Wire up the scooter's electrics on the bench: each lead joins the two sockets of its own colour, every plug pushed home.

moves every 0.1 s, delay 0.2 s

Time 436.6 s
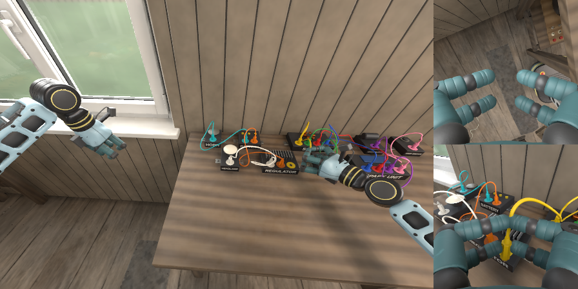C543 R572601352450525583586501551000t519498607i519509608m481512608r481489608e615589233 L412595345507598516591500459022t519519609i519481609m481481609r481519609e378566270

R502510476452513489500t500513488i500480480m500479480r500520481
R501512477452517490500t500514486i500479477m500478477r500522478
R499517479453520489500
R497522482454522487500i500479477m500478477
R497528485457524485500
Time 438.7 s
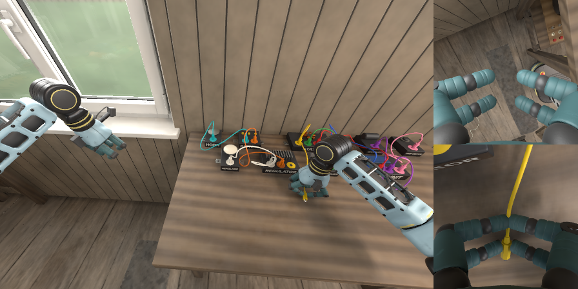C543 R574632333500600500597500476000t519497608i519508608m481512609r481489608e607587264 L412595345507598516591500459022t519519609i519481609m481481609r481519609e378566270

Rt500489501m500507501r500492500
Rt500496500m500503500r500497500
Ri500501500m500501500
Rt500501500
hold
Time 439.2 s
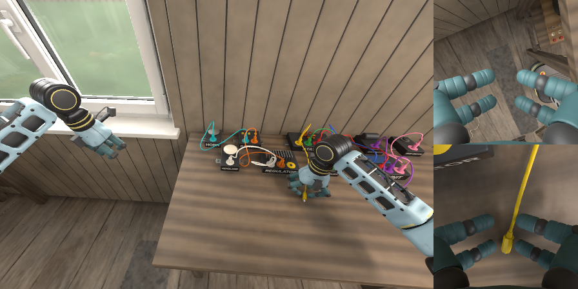C543 R574632333500600500597500476023t519480609i519519609m481519609r481480609e607587264 L412595345507598516591500459022t519519609i519481609m481481609r481519609e378566270

hold
hold
R500499499
R500496499
R500491499
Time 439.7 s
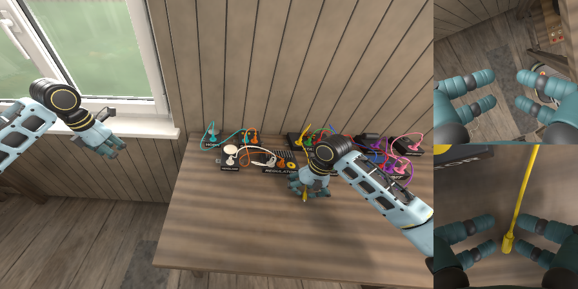C543 R574632333500600500597500476022t519481609i519519609m481519609r481480609e607587264 L412595345507598516591500459022t519519609i519481609m481481609r481519609e378566270

R500487499
R500484499
R500485499
R501486499
hold
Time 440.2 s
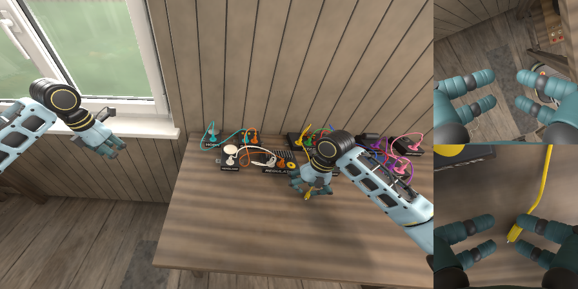C543 R574627333500600500597500476022t519481609i519519609m481519609r481480609e608586264 L412595345507598516591500459022t519519609i519481609m481481609r481519609e378566270

hold
R500498499
hold
hold
R501500500500502500500
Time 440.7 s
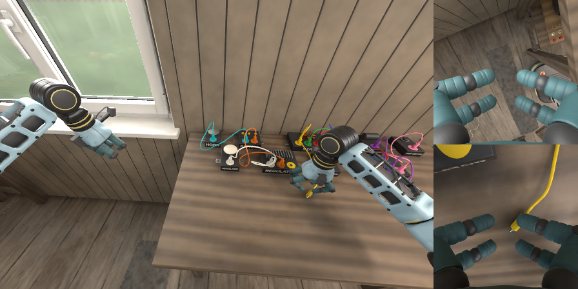C543 R574624333500600500597500476022t519481609i519519609m481519609r481480609e608585265 L412595345507598516591500459022t519519609i519481609m481481609r481519609e378566270

R505500500501508499500
R510500501501518499500
R517499501502532498500e503498496
R521499501502543498500
R522499501502540499500
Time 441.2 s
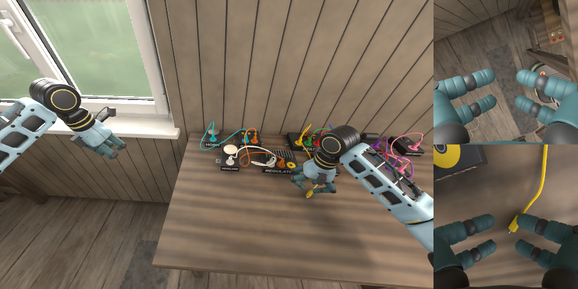C543 R576624333501600501593500463022t519481609i519519609m481519609r481480609e608585265 L412595345507598516591500459022t519519609i519481609m481481609r481519609e378566270

R519499501501529500500
R512500500501515500500
hold
hold
hold
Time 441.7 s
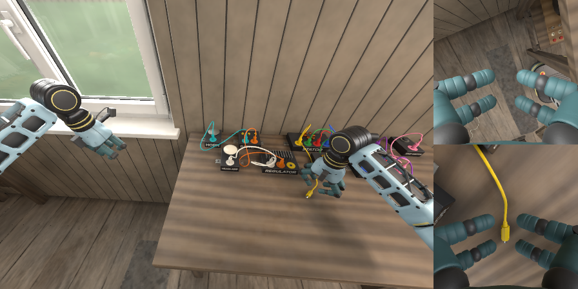C543 R584625334502600502568500426022t519481609i519519609m481519609r481480609e609585263 L412596345507598516591500459022t519519609i519481609m481481609r481519609e378566270

R500503500
R500507500
R500514500
R501518500
R500520500500500500500
R500518500
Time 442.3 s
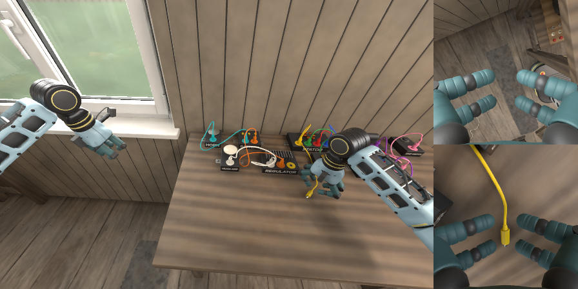C543 R584627334503600502567500426022t519481609i519519609m481519609r481480609e609586262 L412596345507598516591500459022t519519609i519481609m481481609r481519609e378566270

R500514500
R501510499
hold
R500504499m500500501
R500504499
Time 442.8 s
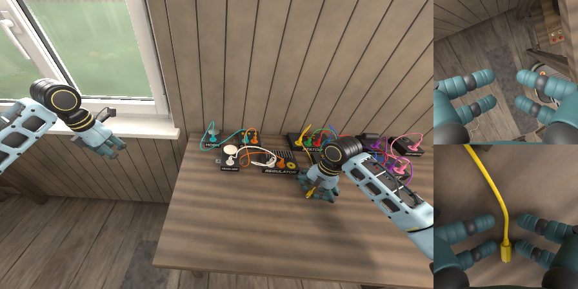C543 R584634335503600502567500426022t519481609i519519609m481519608r481481608e608588262 L412596345507598516591500459022t519519609i519481609m481481609r481519609e378566270

Rr500500502
hold
Rm500501502
Rt500505500i500495500m500496501r500504501
hold
Rt500505500i500495500r500504501
Rt500505500i500495500m500496501r500504501
Rt500505500i500495500
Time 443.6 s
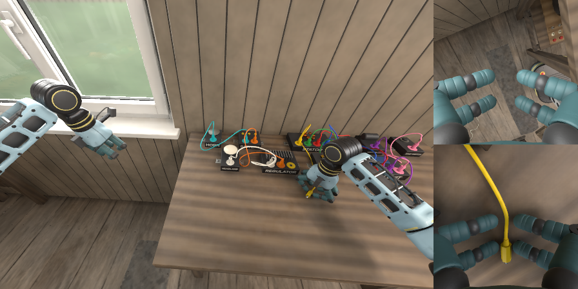C543 R584634335502600502567500426014t519485609i519515609m481516608r481484608e608588262 L412596345507598516591500459022t519519609i519481609m481481609r481519609e378566271

Rm500497502r500503502
Rt500505501i500496501m500502502r500498502
Rt500505500i500495500
Rt500505500i500495500
Rt500501500i500499500m500501501r500499501
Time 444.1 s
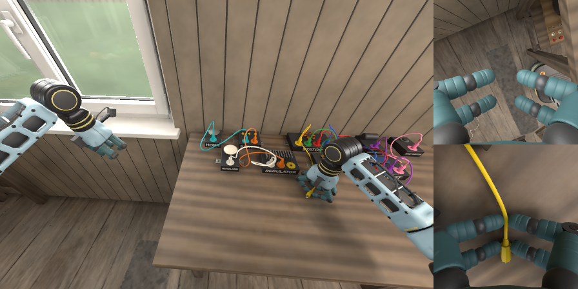C543 R584634335502600502567500426002t519492609i519510609m481513608r481487608e608588262 L412596345507598516591500459022t519519609i519481609m481481609r481519609e378566271

Rt500507494i500490492m500490494r500510494
Rt500513488i500481482m500481485r500519485
Rt500516483i500477474m500477477r500523477
Ri500478476m500479479r500521479
Rt500513488i500480479m500479480
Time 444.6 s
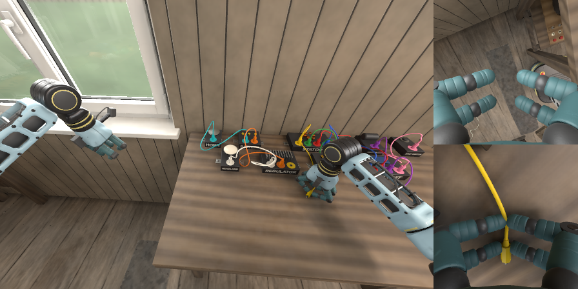C543 R584634335503600502567500426000t519494608i519508608m481511606r481489606e608588262 L412596345507598516591500459022t519519609i519481609m481481609r481519609e378566270

Rr500521480
hold
Rt500513488
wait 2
R500494499
R500485499
R500473500503496500500
R499464501508491500500
R497457504517483499500
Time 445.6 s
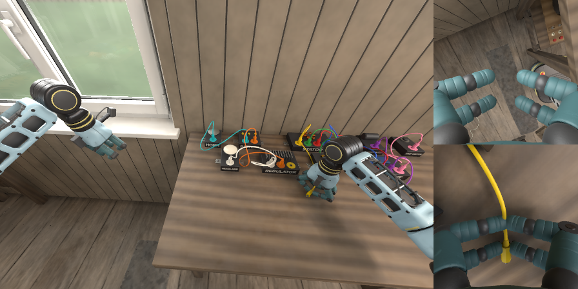C543 R584632335503600502567500426000t519495606i519506606m481511606r481489606e608588262 L412596345507598516591500459022t519519609i519481609m481481609r481519609e378566270

R495455506526475499500e522481475
R493456509533471496500e525478466
R492459512537469493500
R490463516539471490500
R488467519541473488500
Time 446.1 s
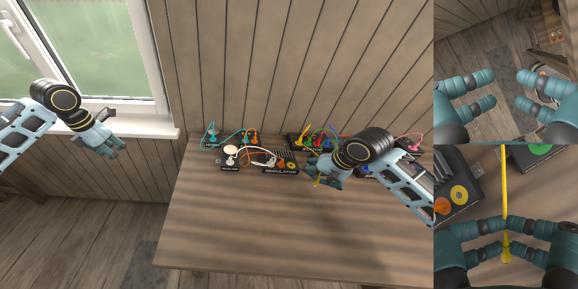C543 R582614338500594535587518453000t519495606i519506606m481511607r481489606e615581255 L412595345507598516591500459022t519519609i519481609m481481609r481519609e378566270

R485472522542476485500
R483477524543478483500
R482484527544483484500
R481492530544487486500
R482506530539492492500e469566494
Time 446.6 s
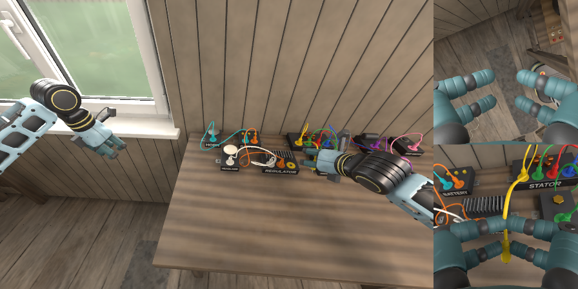C543 R576600349494558582599511499000t519495606i519506606m481511607r481489606e622574241 L412595345507598516591500459022t519519609i519481609m481481609r481519609e378566270

R485518527531496496500e456577495
R489525521519499499500e457563498
R493524515e468541502
R496516509e482520504
Re492508503
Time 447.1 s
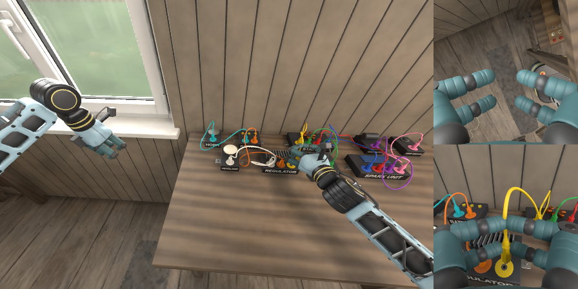C543 R569603362489516598599499511000t519495606i519506606m481511607r481489606e610597238 L412595345507598516591500459022t519519609i519481609m481481609r481519609e378566270

hold
R500501499
hold
hold
R501503499
R501507499
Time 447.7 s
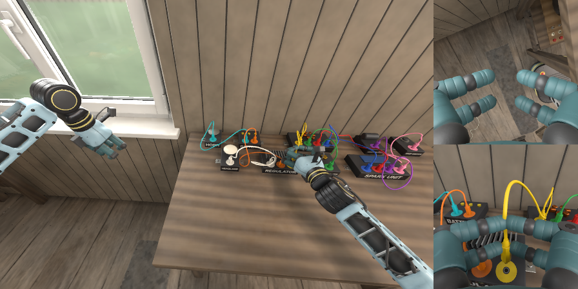C543 R569606363490514598599499511000t519495606i519506606m481511607r481489606e606602239 L412595345507598516591500459022t519519609i519481609m481481609r481519609e378566270

R501510499
R500510499
R500509499
R500509499
R500508499
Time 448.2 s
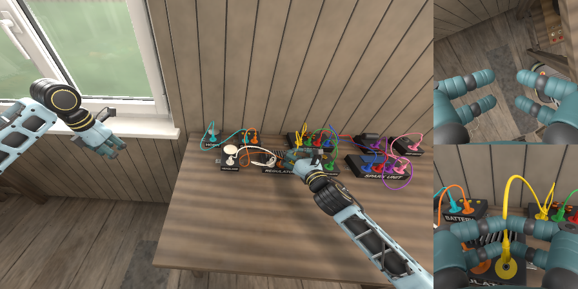C543 R569610363490514598599499511000t519495606i519506606m481511607r481489606e604603239 L412595345507598516591500459022t519519609i519481609m481481609r481519609e378566270

R500506500
R500505500
R500505500
R500505499
R501505498
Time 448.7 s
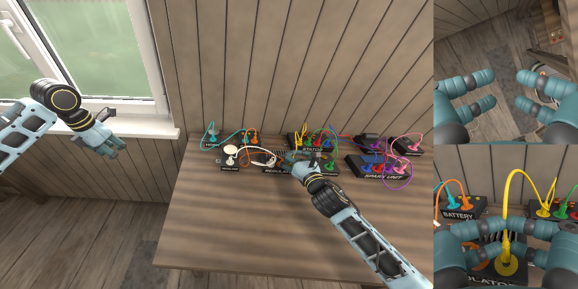C543 R569613364490514598599499511000t519495606i519506606m481511607r481489606e602605238 L412595345507598516591500459022t519519609i519481609m481481609r481519609e378566270

R501507497
R501509496
R501510495
R501511495
R501511496m500479479
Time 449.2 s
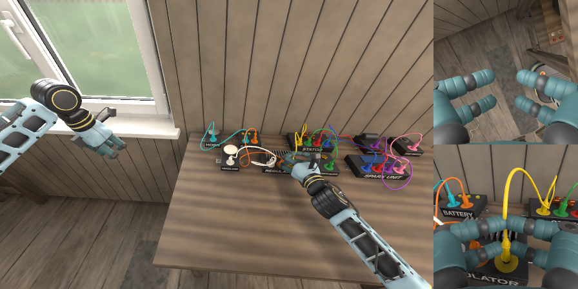C543 R569614363490514598599499511000t519495606i519506606m481511607r481489606e602606238 L412596346507598516591500459022t519519609i519481609m481481609r481519609e379566271

R501511496
R501513497
R501514498
R501514498m500478478
Rm500479479r500519480
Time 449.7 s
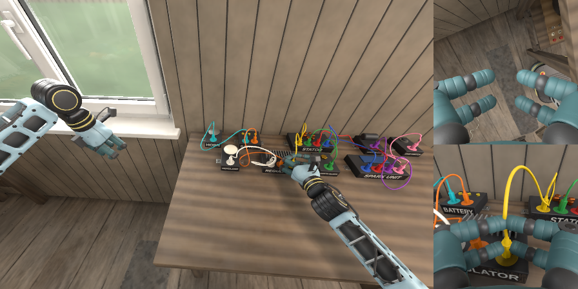C543 R569615363489514598599499511000t519495606i519505606m481511607r481491606e601607237 L412596346507598516591500459022t519519609i519481609m481481609r481519609e379567272

R501513500
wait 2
R501509499t500511490i500482483m500481482r500517483
R500505499t500502497i500493493m500490492r500508493e500500498
R500502499t500490502i500508501m500503500r500495500
R500500499t500486503i500514503m500508502r500490502
R500499499501500500500t500486504i500516504m500509503r500489504
